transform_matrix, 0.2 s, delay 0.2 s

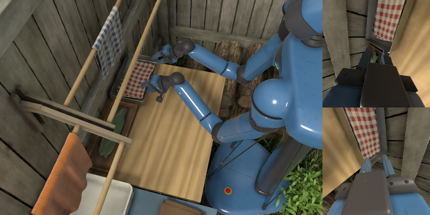R 685 -168 147, 76 9 -65, 64 9 76, 36. L 657 26 147, 76 2 -65, -64 -9 -76, 36. Base. Camera 152 812 1423, 25 -47 -85, -91 -41 -5
right matrix: -0.126 0.641 0.757 0.685 0.992 0.086 0.092 -0.168 -0.006 0.763 -0.646 0.147; gripper: 0.036
left matrix: 0.075 -0.642 0.763 0.657 -0.996 -0.090 0.022 0.026 0.055 -0.761 -0.646 0.147; gripper: 0.036
base: 0.000 0.000 0.000

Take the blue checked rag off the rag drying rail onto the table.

right matrix: -0.134 0.464 0.875 0.683 0.991 0.065 0.117 -0.137 -0.003 0.883 -0.469 0.168; gripper: 0.041
left matrix: -0.049 -0.462 0.886 0.654 -0.995 -0.059 -0.086 0.060 0.092 -0.885 -0.456 0.169; gripper: 0.039
